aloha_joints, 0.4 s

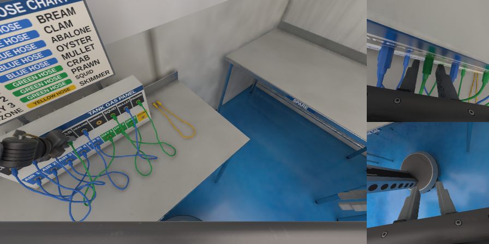R joints 39 106 -83 118 -34 24 55, 222 -490 236, 9 54 -84, 74 -60 -30, 30. L joints 46 81 -82 120 -22 -37 148, 450 464 191, 59 0 -81, 58 -70 42, 30. Torso joints 924. Base. Head 0 54. Camera 123 0 789, 58 0 -81, 0 -100 0
[0.807, 1.422, -1.437, 2.098, -0.389, -0.644, 2.589, 0.28, 0.673, 1.857, -1.451, 2.064, -0.594, 0.419, 0.956, 0.27, 0.924, 0.000, 0.000, 0.000, 0.000, 0.950]

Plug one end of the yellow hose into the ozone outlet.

[0.802, 1.465, -1.435, 2.147, -0.371, -0.632, 2.544, 0.28, 0.672, 1.859, -1.454, 2.065, -0.591, 0.419, 0.954, 0.27, 0.924, 0.000, 0.000, 0.000, -0.002, 0.952]
